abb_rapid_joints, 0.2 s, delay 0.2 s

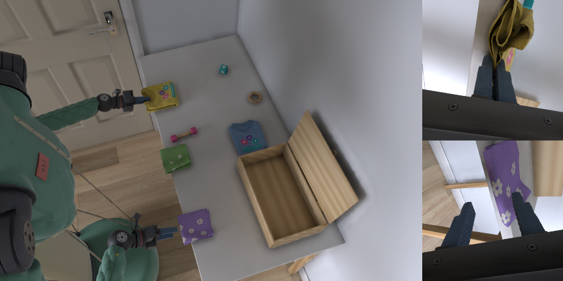R joints -7 41 -64 119 -59 -65 2, 404 -127 790, 91 0 -41, 41 0 91, 50. L joints -35 13 24 105 105 -19 4, 444 559 787, 96 0 -27, 27 0 96, 4. Torso joints 890. Base. Camera 451 -537 2155, 14 49 -86, 96 -29 -1
T_ROB_R: MoveAbsJ [-7.5,41.2,-64.0,119.0,-58.5,-65.4,2.4], vmax, fine, tool0;
T_ROB_R: g_MoveTo 49.9;
T_ROB_L: MoveAbsJ [-34.9,13.1,24.4,104.6,104.9,-19.3,4.5], vmax, fine, tool0;
T_ROB_L: g_MoveTo 3.7;
Set_torso [890.2];
Set_base [0.0,0.0,0.0];

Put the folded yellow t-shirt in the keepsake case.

T_ROB_R: MoveAbsJ [-7.5,41.2,-64.0,118.9,-58.6,-65.4,2.4], vmax, fine, tool0;
T_ROB_L: MoveAbsJ [-38.6,21.7,18.7,107.0,96.1,-10.7,20.1], vmax, fine, tool0;
T_ROB_L: g_MoveTo 5.1;
Set_base [0.0,-0.2,0.0];
